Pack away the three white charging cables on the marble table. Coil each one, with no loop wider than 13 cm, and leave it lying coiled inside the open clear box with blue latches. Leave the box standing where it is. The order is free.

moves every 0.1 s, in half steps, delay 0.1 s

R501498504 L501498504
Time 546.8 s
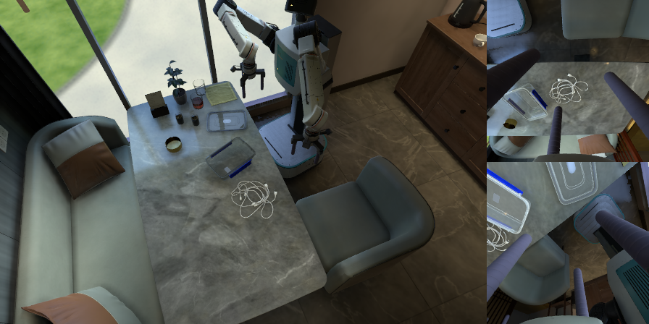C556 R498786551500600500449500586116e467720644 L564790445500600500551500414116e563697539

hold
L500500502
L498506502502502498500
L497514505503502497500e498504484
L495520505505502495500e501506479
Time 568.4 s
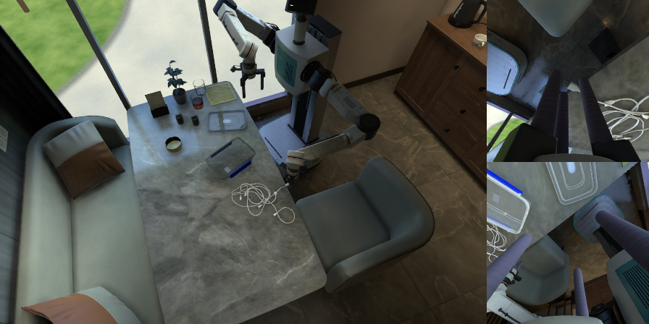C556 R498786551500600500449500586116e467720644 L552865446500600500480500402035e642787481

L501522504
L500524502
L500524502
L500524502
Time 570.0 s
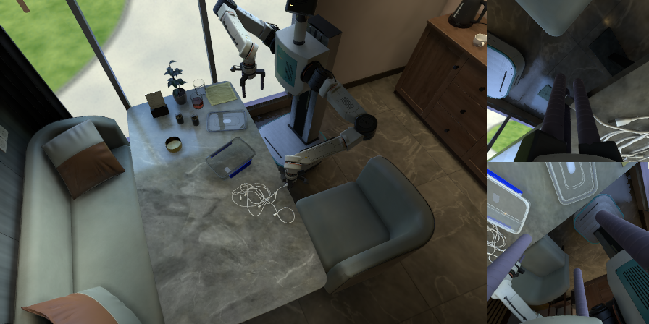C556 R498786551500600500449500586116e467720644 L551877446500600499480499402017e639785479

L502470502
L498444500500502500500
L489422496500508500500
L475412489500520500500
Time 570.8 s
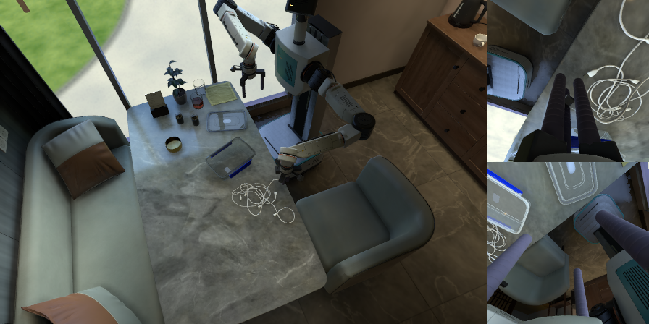C556 R498786551500600500449500586116e467720644 L539849440500600500453500412017e633780476

L429420469497558503500e428458480
L437422473495560503500
L438416473491562504500
L441418476491562504500
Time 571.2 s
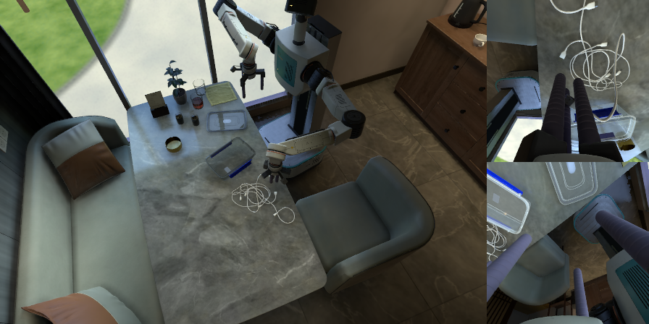C556 R498786551500600500449500586116e467720644 L524832433498600498419497441017e618769472

L441418476491562504500
L442418478491562504500
L442416480488562503500
L447414483486562503500e447476500
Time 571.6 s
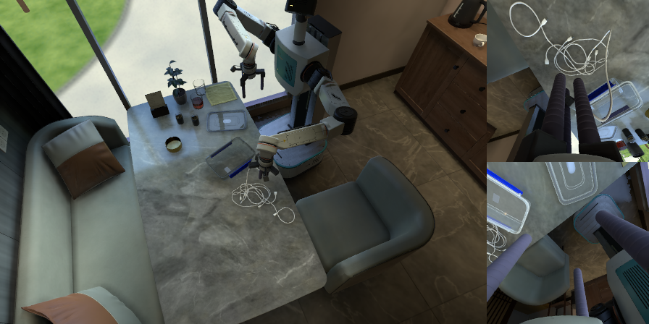C556 R498786551500600500449500586116e467720644 L511814427493600493401492486017e606761471

L452414488484562504500e457482502
L462414496484560502500e466482504
L468410503482560502500
L473408506482560500500
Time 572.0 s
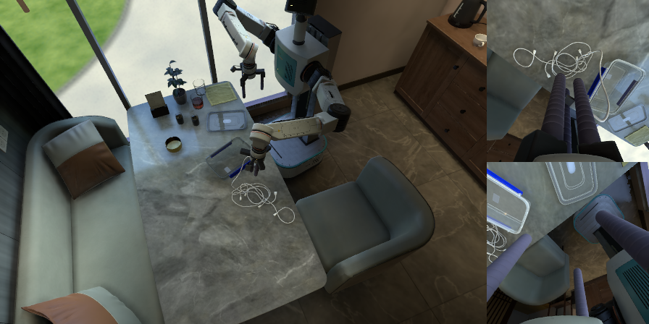C556 R498786551500600500449500586116e467720644 L500796424487598487406492533017e597756472

L475408506480558501500
L475416508482552500500
L479428507483544498500
L487450505487530499500
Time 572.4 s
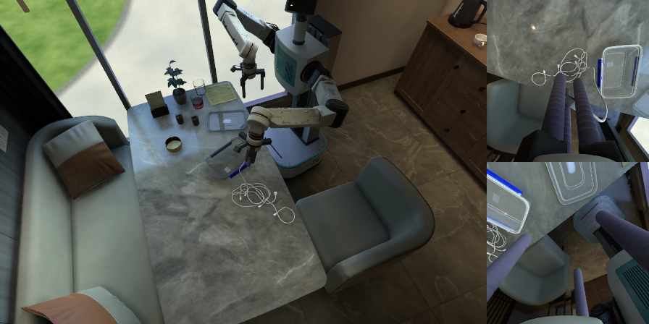C556 R498786551500600500449500586116e467720644 L495777425480596480428499570017e593751473

L493470506492518500500
L499486504496508499500
hold
L500496502500500500500
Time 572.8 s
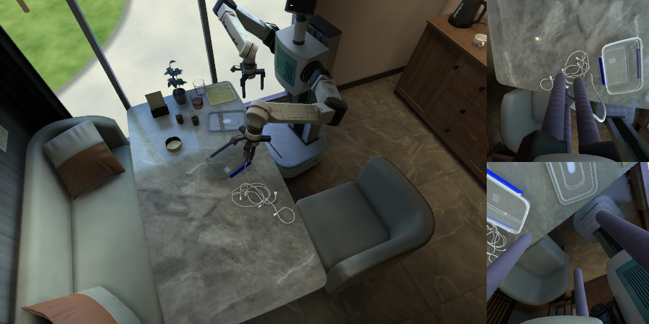C556 R498786551500600500449500586116e467720644 L493772426478595478437504578017e591748474

hold
L501498504
hold
hold
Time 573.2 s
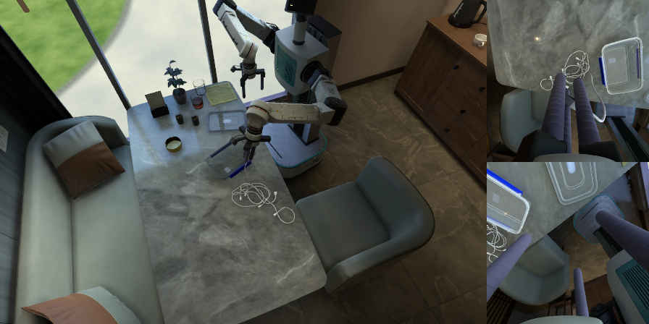C556 R498786551500600500449500586116e467720644 L493772426478595478437504578017e591748474

hold
hold
hold
hold
L496486501498500502500e487506499
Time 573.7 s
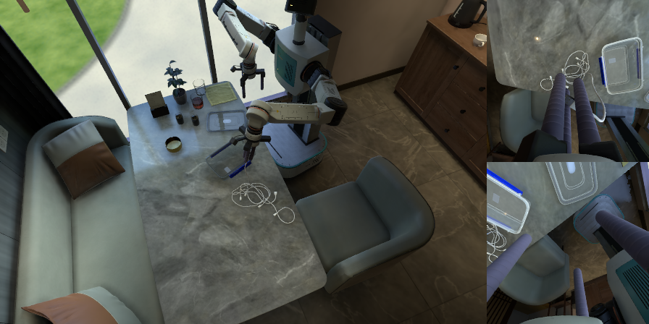C556 R498786551500600500449500586116e467720644 L493772426478595478437504578017e591748474

L491472496495502505500
L481450490488504511500
L472428484481504517500
L465406479478506521500
